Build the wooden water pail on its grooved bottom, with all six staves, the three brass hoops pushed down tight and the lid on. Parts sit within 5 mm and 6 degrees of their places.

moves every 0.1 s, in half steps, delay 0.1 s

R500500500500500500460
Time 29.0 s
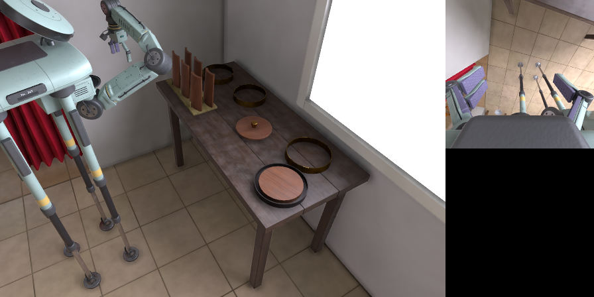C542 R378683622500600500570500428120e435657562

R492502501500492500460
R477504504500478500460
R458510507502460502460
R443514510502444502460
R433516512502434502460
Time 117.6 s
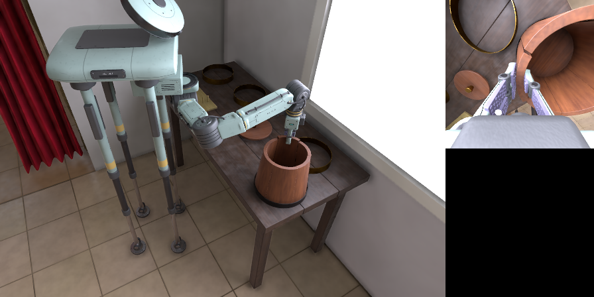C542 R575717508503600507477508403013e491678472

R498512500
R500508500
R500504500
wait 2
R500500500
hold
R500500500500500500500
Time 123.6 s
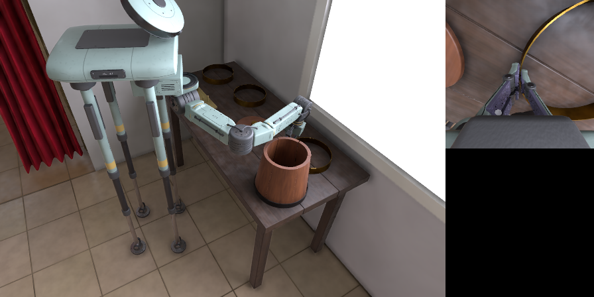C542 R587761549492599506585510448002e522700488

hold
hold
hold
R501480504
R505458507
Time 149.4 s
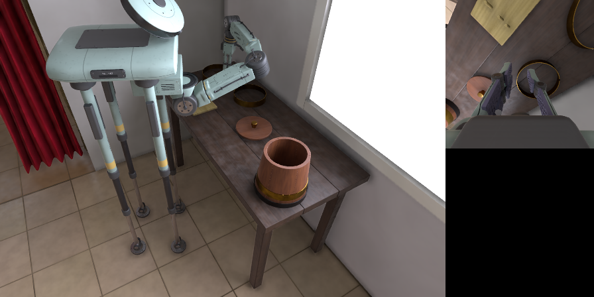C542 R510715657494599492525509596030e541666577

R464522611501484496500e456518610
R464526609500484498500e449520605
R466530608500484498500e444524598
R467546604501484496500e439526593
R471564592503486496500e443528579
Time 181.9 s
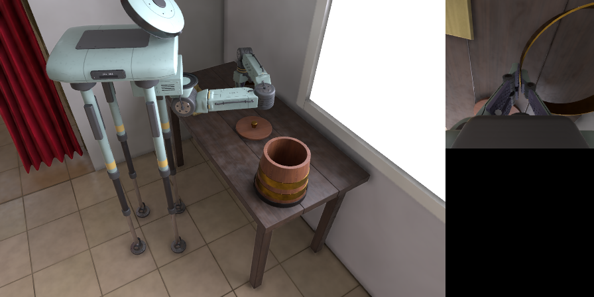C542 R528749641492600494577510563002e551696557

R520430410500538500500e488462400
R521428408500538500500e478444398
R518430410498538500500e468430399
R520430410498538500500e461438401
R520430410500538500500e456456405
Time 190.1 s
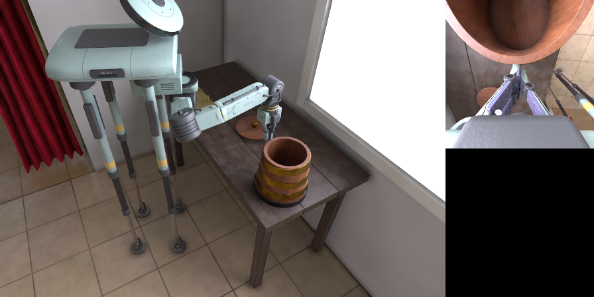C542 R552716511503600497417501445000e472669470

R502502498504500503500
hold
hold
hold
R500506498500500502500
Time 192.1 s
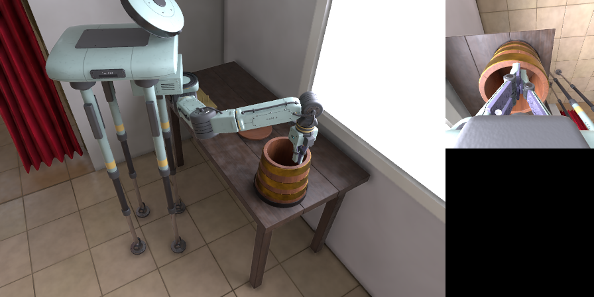C542 R576705466498600502409499458000e489669474

R521536463
R509538485
R502528498
hold
hold
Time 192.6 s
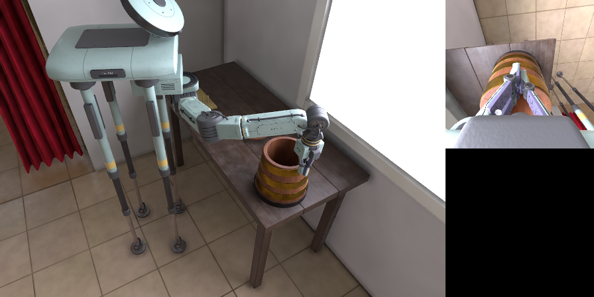C542 R579713459498600501408499460000e494673474

R500502500
hold
hold
hold
R500502500
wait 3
R500504500
R500508500
R500512500
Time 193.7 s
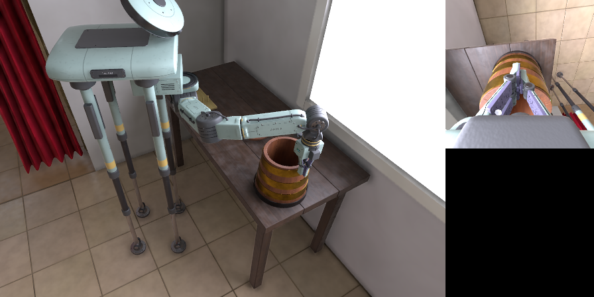C542 R579713459498600501408499460000e494673474

R500514500
R500514502
R500512500
R500512500
R500516500
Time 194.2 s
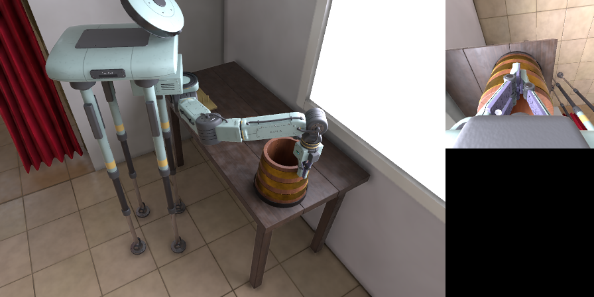C542 R579716459499600501408499460000e493675473

R500516502
R500516502e494498499
R500520502e496504497
R500524502500500502500e498508498
R500530502e499512496
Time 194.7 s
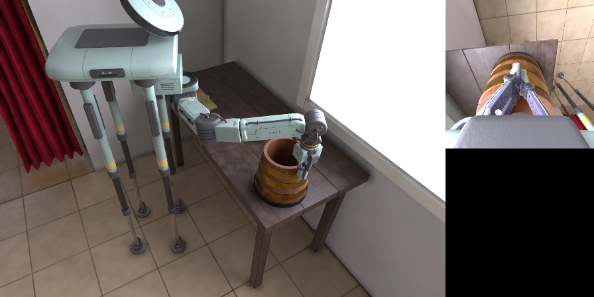C542 R579717459499600501408499460000e493675473

R500534502
R500538502
R500542502
R500548502
R502504500500500502500
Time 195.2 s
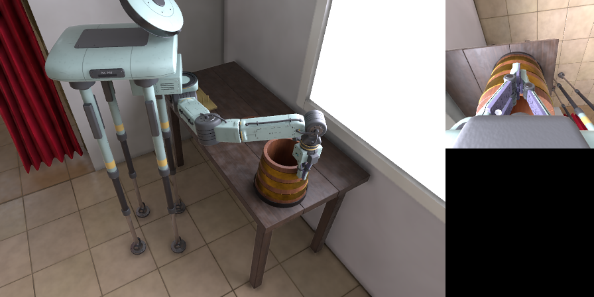C542 R579717459499600501408500460000e493675473

hold
hold
hold
hold
hold
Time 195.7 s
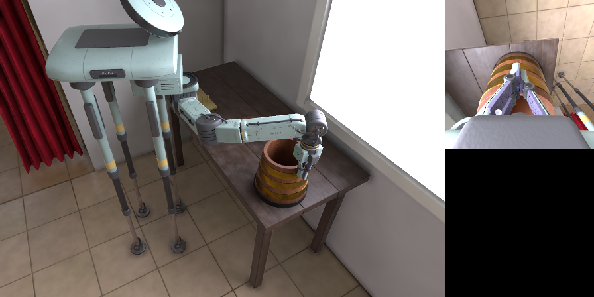C542 R580717459499600501408499460000e493676473

R500482500
R500458502
R492436521498498500500e496464509
R478434545498496500500e479456506
R462454574498496500500
R452486595498494500500
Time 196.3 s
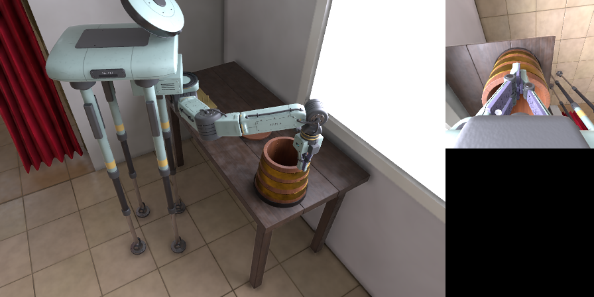C542 R578707463499600500409499459000e492669474

R448502606498494500500
R446502610500494500500e453492489
R446502608500494500500e460486495
R446502610500494500500e468486498
R448502608500494500500e476488500
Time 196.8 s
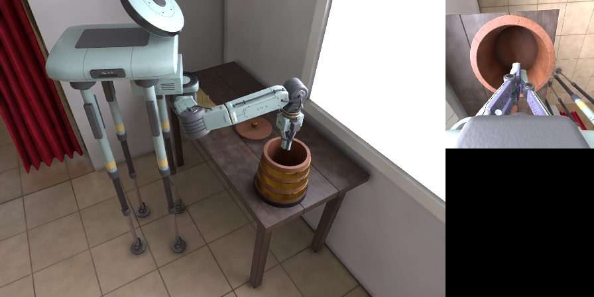C542 R565705489500600498411499455000e479666472

R451504601502494500500e483488503
R461520578
R475536550502498500500
R488546522
R497544508
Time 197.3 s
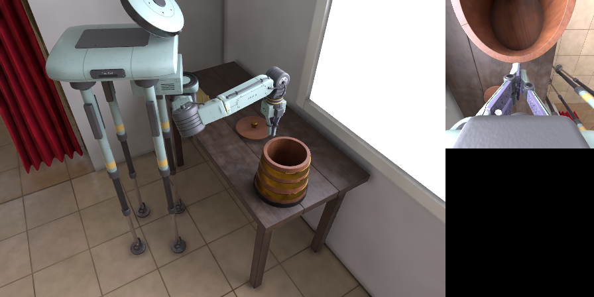C542 R554708511501600497413499451000e475665472

R500528500
hold
hold
hold
hold
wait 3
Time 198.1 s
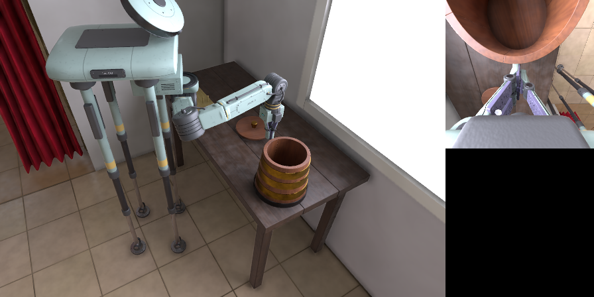C542 R553714512500600498413499451000e475668470

R502502500
R502506500
R500510500
R500514500
R500514498
R500514498500498500500
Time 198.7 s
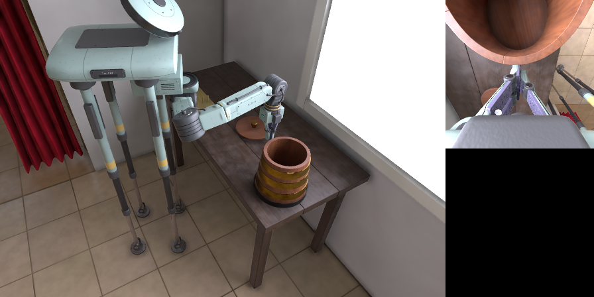C542 R554716512500600498413499451000e475668470

R500512498
R500512498
hold
hold
R500506498
R500490500e499490504
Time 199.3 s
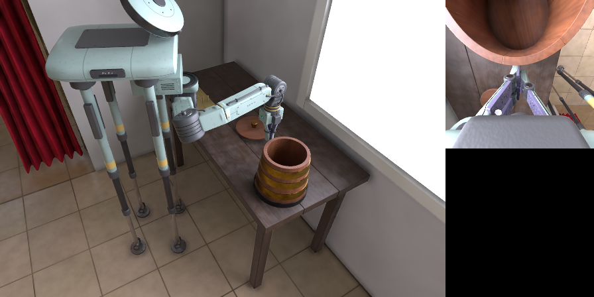C542 R553717512501600497413500450000e475669470

R499470506502500502540e499480506
R496444520502500500540e504468513
R495438538500500500540
R493472564500500500540
R493516586500500500540
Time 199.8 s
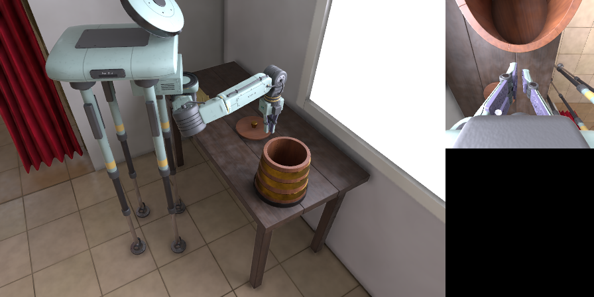C542 R553707517501600498413500450013e476664472

R490544598502500502540e552512507
R490546598502500500534e564528506
R490546600502500500500e567520512
R490546600e565504522
R488544598e573514525
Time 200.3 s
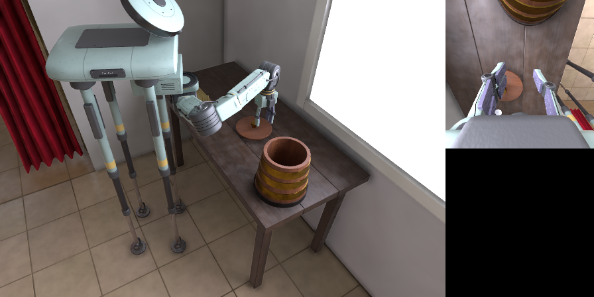C542 R550717542500600498413499450058e489666475

R490544598502500500500e582530527
R490546598
R491546596
R490546598
R491548596502500500500
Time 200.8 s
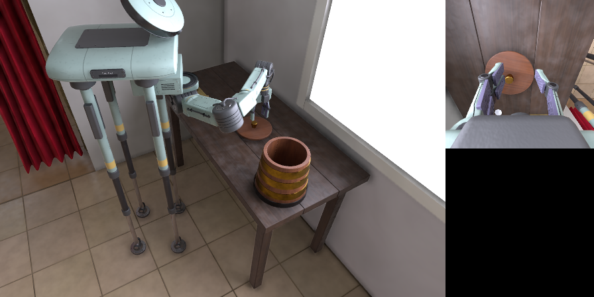C542 R548729567500600498413499450060e509669484

R492554588
R492560576
R495556550e540514536
R497544526e523512520
R498524510e508508503
